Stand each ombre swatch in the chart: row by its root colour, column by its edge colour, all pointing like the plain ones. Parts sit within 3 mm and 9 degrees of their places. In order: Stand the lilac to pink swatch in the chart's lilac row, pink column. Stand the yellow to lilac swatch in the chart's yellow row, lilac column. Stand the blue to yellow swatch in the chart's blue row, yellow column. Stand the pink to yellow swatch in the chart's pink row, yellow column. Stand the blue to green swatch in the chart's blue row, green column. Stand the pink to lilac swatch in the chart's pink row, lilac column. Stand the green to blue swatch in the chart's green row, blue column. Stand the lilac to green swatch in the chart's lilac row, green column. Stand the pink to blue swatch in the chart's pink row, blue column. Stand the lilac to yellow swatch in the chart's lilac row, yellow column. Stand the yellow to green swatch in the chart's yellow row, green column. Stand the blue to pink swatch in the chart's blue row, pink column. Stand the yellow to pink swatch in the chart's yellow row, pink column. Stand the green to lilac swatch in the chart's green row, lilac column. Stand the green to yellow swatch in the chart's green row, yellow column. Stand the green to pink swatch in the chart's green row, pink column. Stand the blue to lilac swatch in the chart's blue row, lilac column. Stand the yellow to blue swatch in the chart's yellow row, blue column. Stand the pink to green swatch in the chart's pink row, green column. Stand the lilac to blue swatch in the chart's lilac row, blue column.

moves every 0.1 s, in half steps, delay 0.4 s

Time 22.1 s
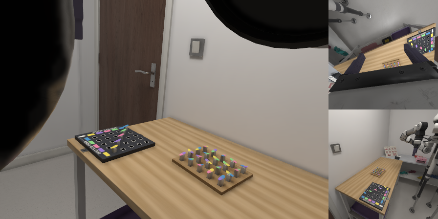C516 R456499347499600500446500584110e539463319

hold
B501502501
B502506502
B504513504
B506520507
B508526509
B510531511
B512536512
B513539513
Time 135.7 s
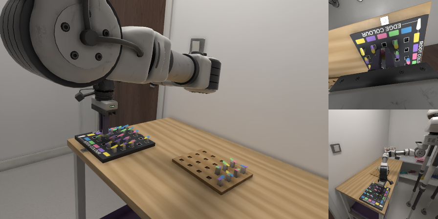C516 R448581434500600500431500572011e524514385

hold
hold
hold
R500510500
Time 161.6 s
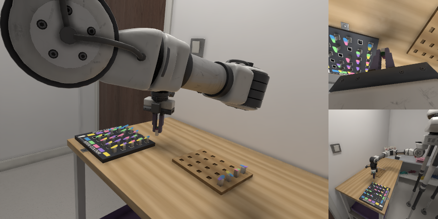C516 R496578443500600500593500464011e542517365

R467528515500520500500
R487534507500510500500
R496532502
R500522500
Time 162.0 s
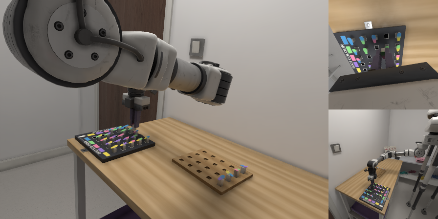C516 R473579452500600500576500435011e528520380

hold
hold
hold
hold
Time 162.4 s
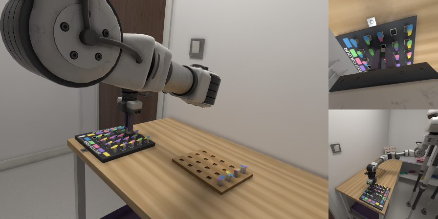C516 R469585454500600499569500428011e524522382

R500508500
R500516500
R500520500
R500518500
R500518500
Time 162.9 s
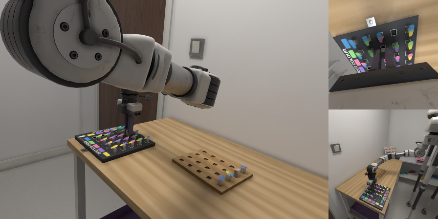C516 R469586454500600500569500428011e524523382

R500518498
hold
hold
hold
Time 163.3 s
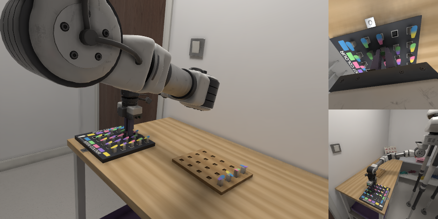C516 R469590454500600500569500428011e524524382

R500502498500500500510
hold
hold
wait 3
R500500502
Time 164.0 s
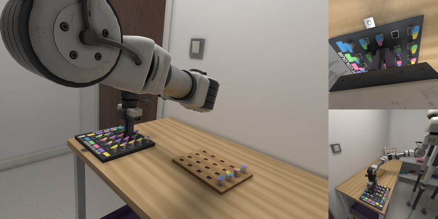C516 R469591454500600500569500428011e524525382

hold
hold
hold
R500480500
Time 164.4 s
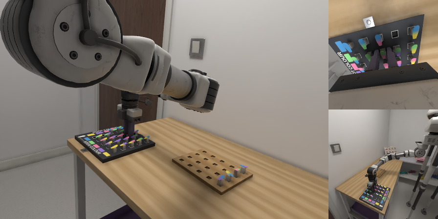C516 R469592454500600500569500428021e524525382

R502460498
R509452491
R522460480500502500500
R548470459
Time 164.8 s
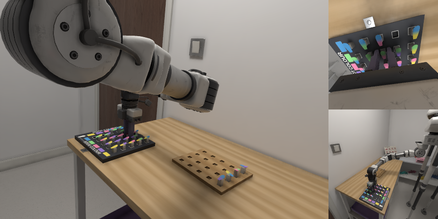C516 R469591454500600500569500428021e523525382

R572480438
R589490425498504500500
R592498418
R596502416498504500500e568512397
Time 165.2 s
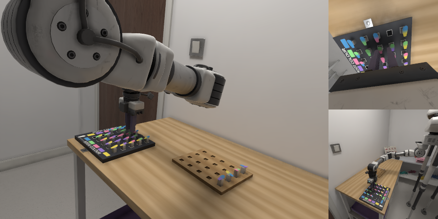C516 R472583451500600500569500428021e527522380

R596502416e563506391
R596500416500504500500e555502388
R596500416e547496387
R596500416498504500500e539496386
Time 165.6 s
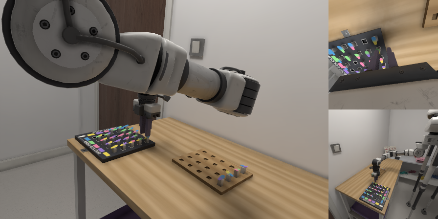C516 R490581436500600500568500426021e541521365

R596500416e531494386
R596500416498502500500
R596500416498502500500
R596500418498504500500
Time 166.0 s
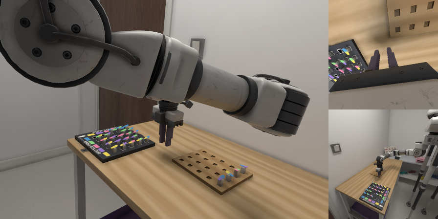C516 R509581419500600501566501425021e552522342

R594500418500504500500
R589502423500504500500
R580502432e490496417
R557506452
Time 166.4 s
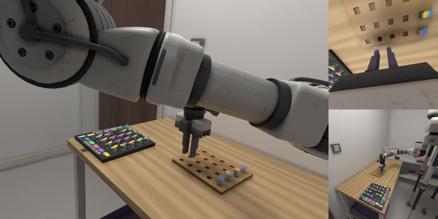C516 R526581404500600500565500424021e558520319

R535510470
R515512486
R506510495
R500506500500502500500
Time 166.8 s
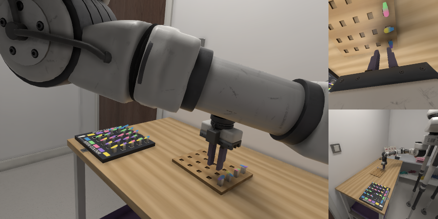C516 R546581387500600500563501422021e557518299

hold
hold
hold
hold
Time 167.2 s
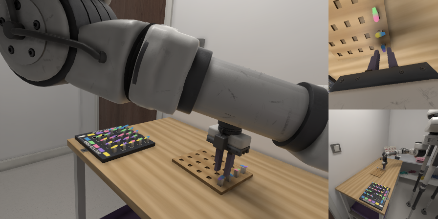C516 R549583385500600500563500422021e556519294

R502522500
R502542500
R502544500
R500530500
R500516500
hold
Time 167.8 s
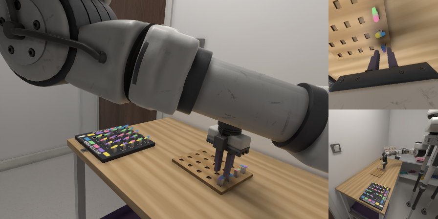C516 R549584385500600500562500422021e556520294

hold
R500500500500500500487
hold
hold
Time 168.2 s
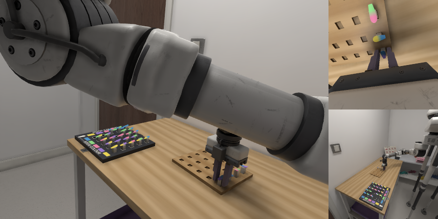C516 R549591385500600500562500422021e555523295

hold
hold
hold
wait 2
R500484500
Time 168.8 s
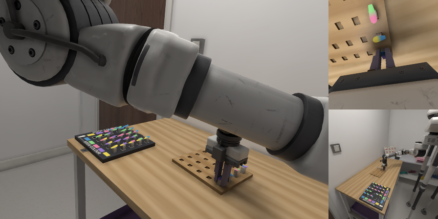C516 R549592385500600500562500422012e555523295

R498468502
R495452507
R485450514500498500500
R469454533
R449466553
R431480571498498500500
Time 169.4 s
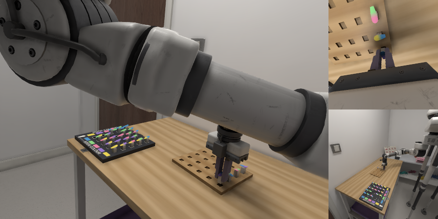C516 R549587385500600500562500422011e555521294

R420492582500496500500e506508600
R414498587500496500500e499514609
R414500587500496500500
R416500587
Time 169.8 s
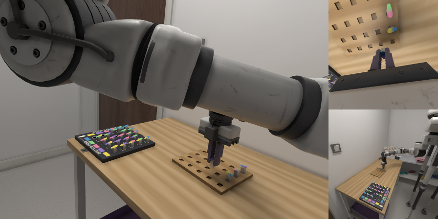C516 R542579393500600500563500422011e557517301

R416500587502496500500
R416500587
R416500587502496500500
R416500587
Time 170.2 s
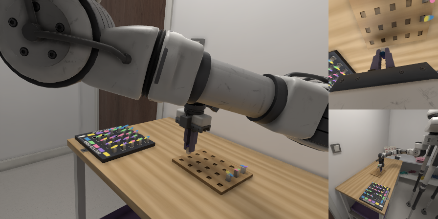C516 R525578410500600499565500424011e558519323

R417500589500496500500
R415498589
R416500587502496500500e437502595
R425502578
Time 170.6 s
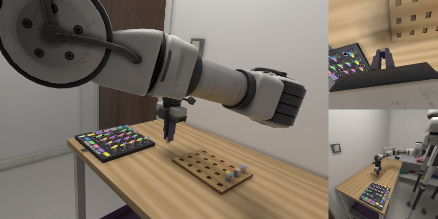C516 R507578428500600500567500426011e552519345

R436508565502498500500
R456518545
R475528527502498500500
R491534511
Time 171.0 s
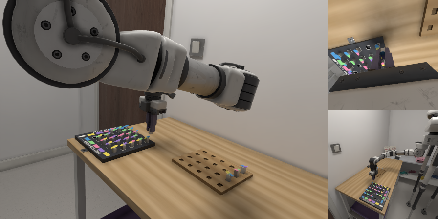C516 R490578445500600500569500427011e541519367

R498534502
R500522500
hold
hold
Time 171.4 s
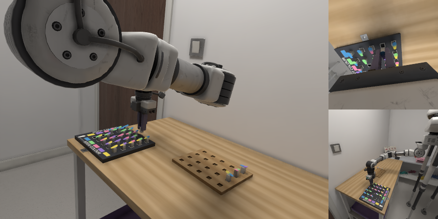C516 R482583453500600500569500428011e531520377

hold
hold
R500508500
R500516500
R500520500
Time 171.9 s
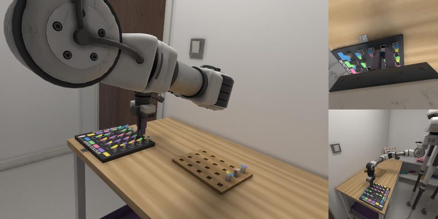C516 R482586453500600500569500428011e531522377

R500518500
R500516500
R500516500
R500510500
hold
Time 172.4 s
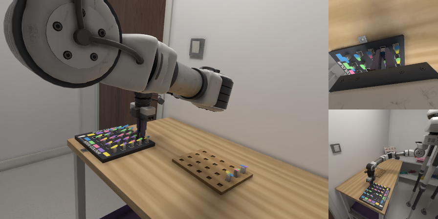C516 R482589453500600500569500428011e530523377

hold
R500500500498500500510
hold
hold
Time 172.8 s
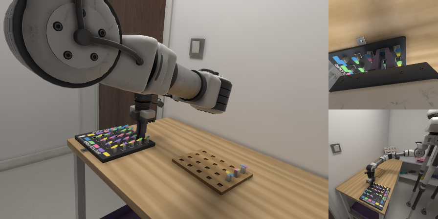C516 R482592453500600500569500428012e530524377

hold
hold
hold
hold
hold
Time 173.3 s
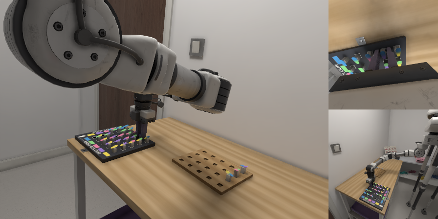C516 R482592453500600500569500428021e530524377

R500480500
R502460498500498500500
R511452491502492500500
R522460480500482500500
R548470461500468500500
R572478440498456500500
R593490422498448500500e569494411
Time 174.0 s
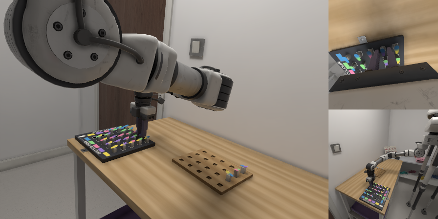C516 R483587453500600500570500429021e530522377

R600498416498446500500e568496399
R606502413498444500500e563494391
R606500413498444500500
R606500411498444500500
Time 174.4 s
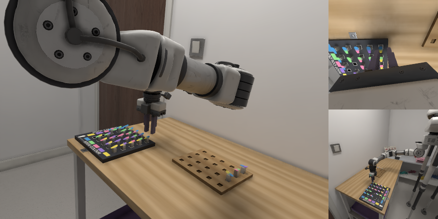C516 R493581444500600500585500448021e539518369

R606500411498444500500
R606500411498444500500
R606500413498444500500
R606502413500444500500e513486390
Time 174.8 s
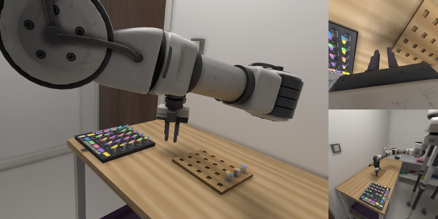C516 R515581427500600500599500484021e552517347

R604500415500444500500e505490395
R594500420498446500500
R582502431498450500500
R559506452500462500500
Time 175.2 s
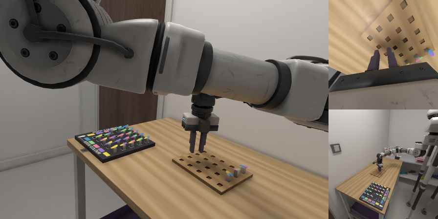C516 R536581409500600500597500523021e559513324

R535510470500474500500
R515512488
R506512497
hold
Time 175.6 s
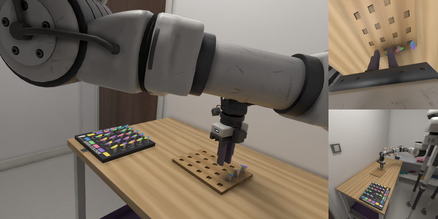C516 R555581394500600500583500556021e559510305

hold
R498500500
hold
hold
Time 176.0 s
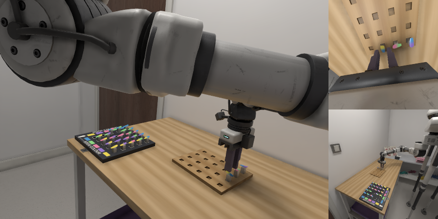C516 R558583391500600500579500562021e559510302

hold
R498520500
R498538500
R498542500
R500530500
R500516500
hold
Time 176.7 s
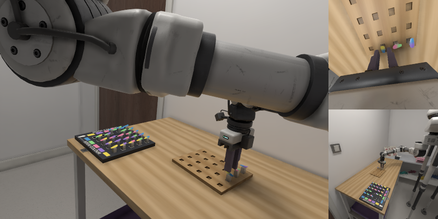C516 R558585391500600500579500562021e559510302

hold
R500500500500498500487
hold
R500500500500500500500
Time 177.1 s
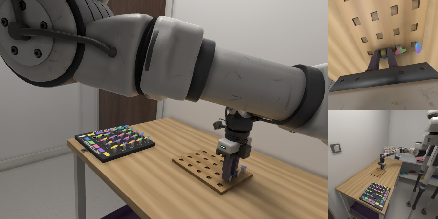C516 R557591391500600500579500562021e558514302

hold
hold
hold
hold
hold
